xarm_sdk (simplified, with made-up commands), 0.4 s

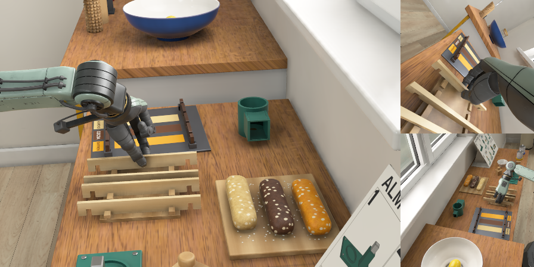R 522 -89 841, 33 -1 -94, 20 98 6, 3, tips 19 45 148, 31 67 150, 8 67 150, -14 49 72. Camera 384 -1215 1433, 21 88 -44, 97 -25 -4
arm.set_servo_cartesian([522.1, -88.6, 841.3, 176.2, 18.9, 167.2])
arm.set_gripper_position(25)
arm.move_thumb(19.4, 44.7, 148.5)
arm.move_index(31.1, 66.9, 149.9)
arm.move_middle(8.4, 67.4, 149.5)
arm.move_ring(-13.7, 49.3, 71.6)

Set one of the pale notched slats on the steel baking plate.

arm.set_servo_cartesian([522.9, -85.9, 872.7, 176.2, 18.9, 167.2])
arm.set_gripper_position(0)
arm.move_thumb(20.6, 55.0, 145.1)
arm.move_index(29.9, 61.9, 148.0)
arm.move_middle(7.7, 61.5, 147.2)
arm.move_ring(-13.7, 50.2, 69.0)
